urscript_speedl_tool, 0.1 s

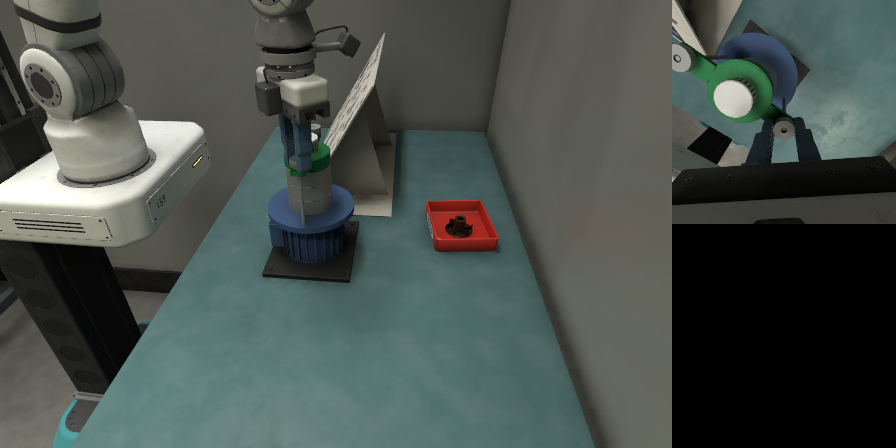R -64 275 561, 0 100 0, 56 0 -83, 24. Base. Camera 491, -2 57 82, 100 3 0

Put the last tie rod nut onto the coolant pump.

speedl(in_tool([0.000, -0.001, 0.000, -0.08, 0.03, 2.14]), a=5)
rq_move(255)
set_base([0.000, 0.000, 0.00])
